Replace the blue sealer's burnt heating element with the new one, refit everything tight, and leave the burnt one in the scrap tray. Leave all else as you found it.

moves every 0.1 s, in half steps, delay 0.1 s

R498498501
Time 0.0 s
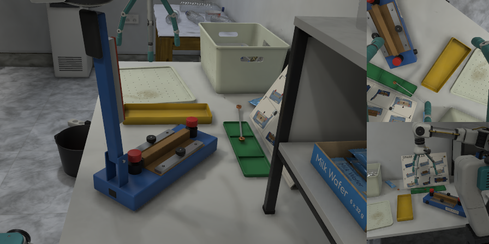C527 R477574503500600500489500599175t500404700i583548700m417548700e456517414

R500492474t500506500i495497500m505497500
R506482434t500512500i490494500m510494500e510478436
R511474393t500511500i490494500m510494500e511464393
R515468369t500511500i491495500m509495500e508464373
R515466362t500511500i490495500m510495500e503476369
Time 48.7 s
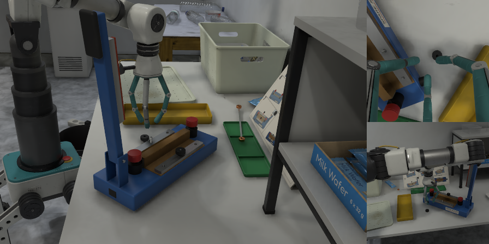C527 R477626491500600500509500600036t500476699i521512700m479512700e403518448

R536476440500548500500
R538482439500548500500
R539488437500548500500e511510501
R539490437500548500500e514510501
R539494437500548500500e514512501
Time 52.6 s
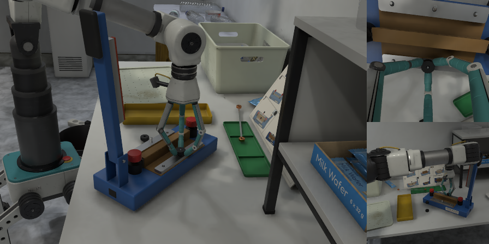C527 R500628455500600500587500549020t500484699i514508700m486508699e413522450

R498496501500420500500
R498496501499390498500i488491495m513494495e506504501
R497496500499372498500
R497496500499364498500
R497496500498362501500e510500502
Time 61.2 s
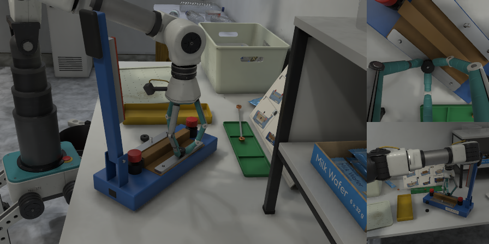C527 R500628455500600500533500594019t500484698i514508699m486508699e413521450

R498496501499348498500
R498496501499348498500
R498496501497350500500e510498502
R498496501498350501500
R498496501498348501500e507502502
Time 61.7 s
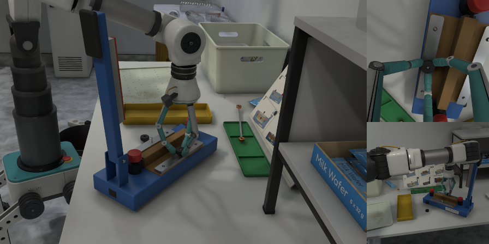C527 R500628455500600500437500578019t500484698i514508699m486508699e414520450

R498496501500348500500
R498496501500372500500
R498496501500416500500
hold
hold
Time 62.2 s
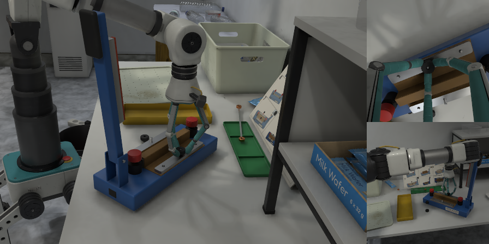C527 R500628455500600500400500497019t500484698i514508699m486508699e414520450

hold
hold
R498496501499504498500t500508498i488492496m513493495
R498496501499514498500t500503500i496497499m505498499e503508500
R497496503502552499500t500499500i501500500m499500500
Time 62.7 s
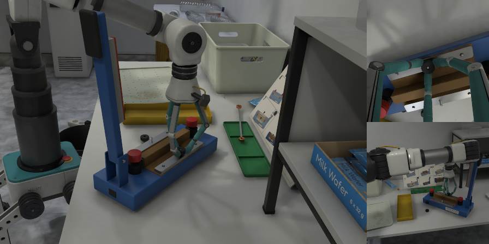C527 R501628455500600499400500492020t500484698i514508699m486509699e414520450

R497496503502594499500t500499500i501501500m499500500
R496498501502628499500t500498499i501501499m498500499e503506500
R496498501500642500500t500498500
R496498501500648500500i500501500
R498496501500650500500e507504502
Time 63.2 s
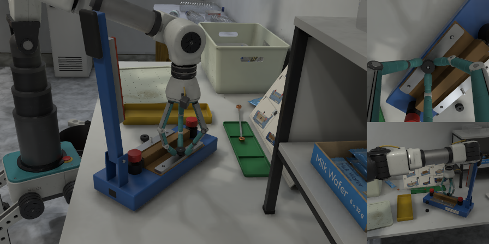C527 R500627455500600500417500556025t500481698i516510699m483510699e413520450

R498496501500650500500i501501500m499501500
R498496501500650500500t500499500i502500500m498501501e507506502
R498496501502650499500t500498501
R497498503502650499500t500498501e506510501
R497498503502650499500
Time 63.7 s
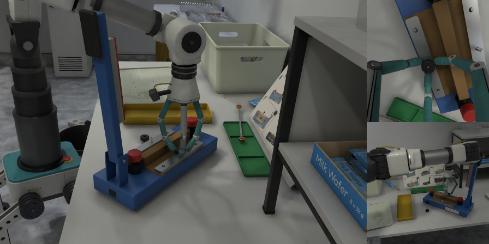C527 R501627455500600500504500600029t500479699i518510699m481511699e413521450

R497498503500652500500t500499500
R497498500500652500500e507502502
R498496501500650500500
R498496501502650499500e504506502
R497496500502650499500
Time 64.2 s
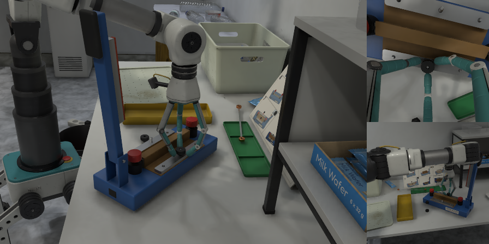C527 R501627455500600499587500549030t500478699i518510699m481511699e413521450

R497496500502650499500e506510501
R498496501500650500500
R497496503500650500500
R497498503500650500500e510504502
R497498503500650500500
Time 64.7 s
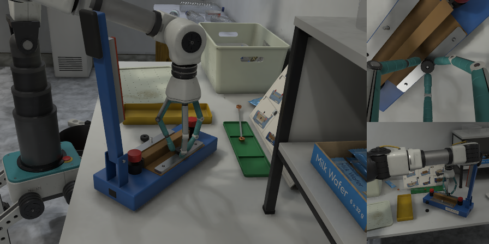C527 R500627455500600500588500452030t500478699i518510699m481511699e413522450

R498498501502652499500e503510500
R497496500502652499500
R497496500502652499500
R496498501500650500500e507502502
R497498503500650500500
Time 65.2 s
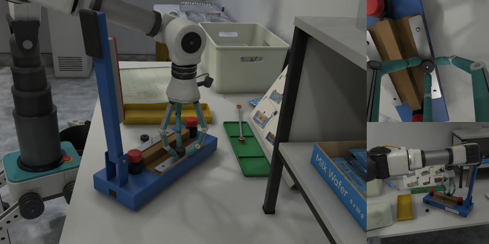C527 R500627455500600500505500400030t500478699i518510699m481511699e413522450

R497498503500650500500e504506502
R498496501500642500500
R498496501500606500500
hold
hold
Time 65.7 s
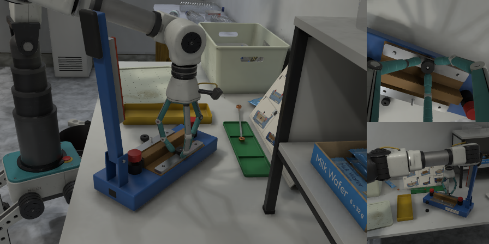C527 R500627455500600500424500435030t500478699i518510699m481511699e413523450

hold
hold
hold
Rt500505500i496498500m504498500
hold
Rt500505500m504498500
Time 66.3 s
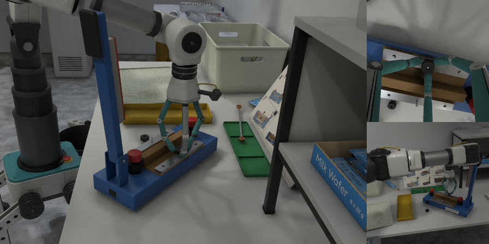C527 R501627455500600500421500439025t500481699i516509699m483510699e413523450

Rt500505500i496498500m500499500
Rt500502499i498499499m503498499
Rt500506498i491495497m510494497
Rt500509496i488493495m514492495
Rt500509497m513493495
R497496503499476498500e506508501
R496496501499434498500
R496496501500390500500
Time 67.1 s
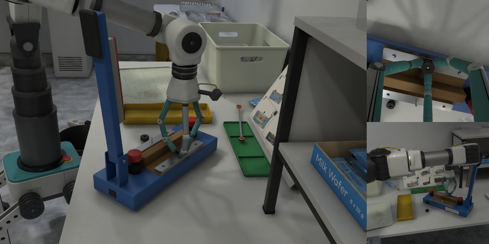C527 R501628455500600500424500435020t500484699i514508699m485508699e413523450

R496496501500364500500e506502501
R498496501500354500500
R498496501500350500500
R497496500500350500500e507496502
R498496501500348500500
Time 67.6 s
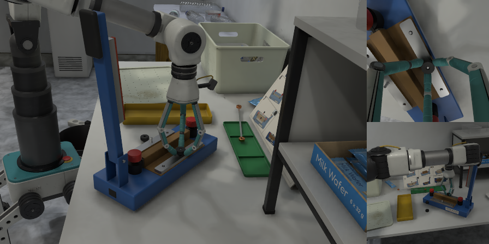C527 R500628455500600500504500400020t500484699i514508699m485508699e413523450

R497496500500348500500t500511497i487491495m515493495e507500502
R497496500499348498500t500511496m516493494
R497496500499348498500t500513496i484490494m518492494e506504501
R498496501499350498500i484491494m517492494
R498496501498350501500
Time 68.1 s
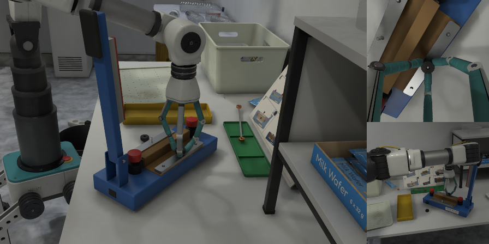C527 R500627455500600500587500451019t500484699i514507699m486508699e413522450

R498496501498348501500e507500502
R498496501498348501500
R498496501500348500500
R498496501500350500500e507498502
R498496501500348500500
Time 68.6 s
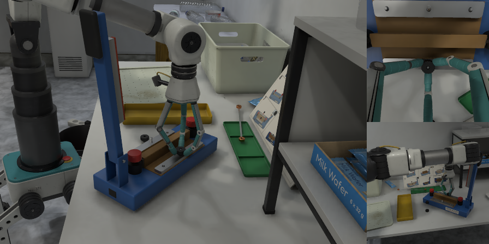C527 R500627455500600500587500549019t500484699i514508699m486508699e413522450

R498496501500348500500e507500502
R498496501500348500500
R498496501500350500500e507500502
R498496501499350498500
R497496503499348498500e506504501
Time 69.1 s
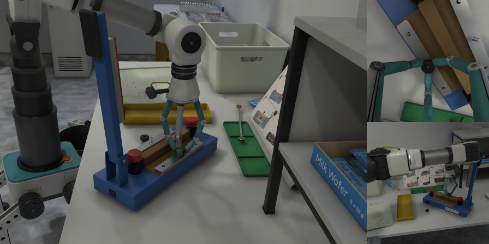C527 R500627455500600500504500600019t500485699i514508699m486509699e413521450

R497496503499348498500t500512496i483491494m516490494
R497496503498348501500
R498496501498348501500e510500502
R498496501498348501500
R498496501500350500500
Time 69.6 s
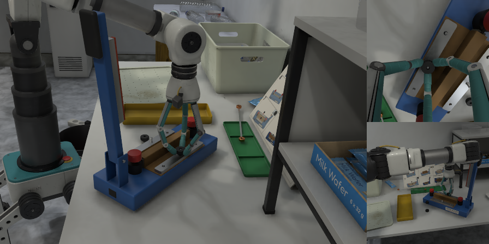C527 R500627455500600500417500556019t500485699i514508699m486508699e414520450

R497496503500374500500e507502502
R497496503500416500500i484490493m518492493
hold
hold
Rt500508498i489493496m512494496
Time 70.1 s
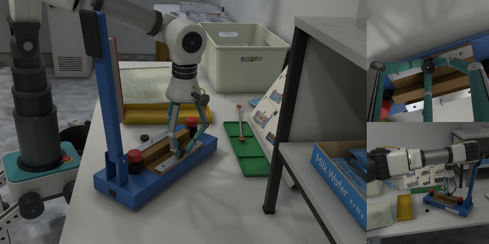C527 R500627455500600500400500492019t500485699i514508699m486509699e414520450

hold
Rt500506498i492495497m509495497
R498496501499504498500t500502499i497498499m503498499
R498496501499514498500t500500499i500501500m500501500
R498496501500552500500t500499500i501501500m499501500
R497496503502594499500t500498500i501501500m499501500
R497496503502628499500t500498500i502501500m498500500e506508501
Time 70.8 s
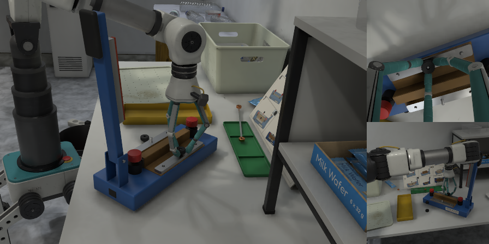C527 R501627455500600499400500499023t500483699i516509699m485510700e414520450

R496496501502644499500t500498500m498501500
R497496500500648500500m498501500
R497498500500650500500t500498501i501501500e510502502
R498498501500650500500i501501500m499500500
R498498501500650500500e507506502
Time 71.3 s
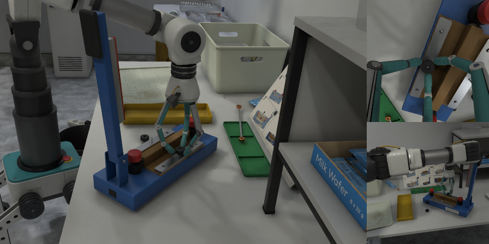C527 R500627455500600500439500579028t500480699i518510699m482511700e413520450

R497496503500650500500t500499500
R497498503500650500500e507506502
R497498503502650499500
R498498501502650499500e506510501
R497496500502650499500
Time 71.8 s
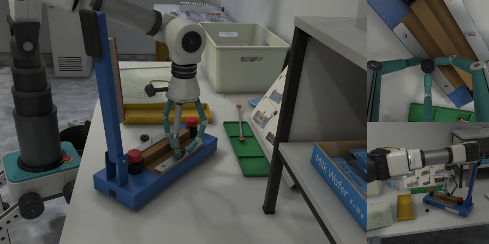C527 R500627455500600499534500594030t500478700i518511699m481511700e413521450

R498496501500650500500
R498498501500650500500e507502502
R498498501500652500500
R498496501502652499500e503510500
R496496501502652499500
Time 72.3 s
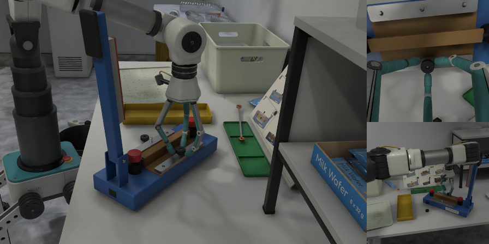C527 R501627455500600500598500520030t500478700i518511699m481511700e413521450

R496496501502650499500
R496498501500650500500e507504502
R498498501500650500500
R498496501500650500500
R498496501500650500500e507504502
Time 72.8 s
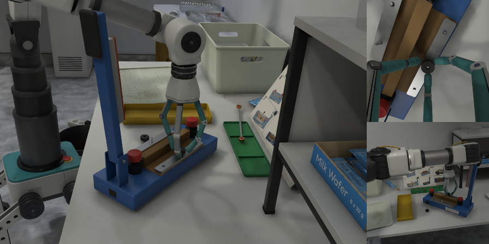C527 R500627455500600500569500427030t500478700i518511699m481511700e413522450

R497496503502650499500
R497498503502650499500e503510500
R498496501500650500500
R498496501500650500500
R498498501500644500500e510506502
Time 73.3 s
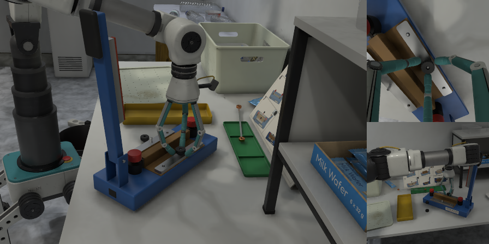C527 R500627455500600500474500403030t500478700i518511699m481511700e412523450

R498498501500606500500
R496496501500562500500
hold
R497496503
hold
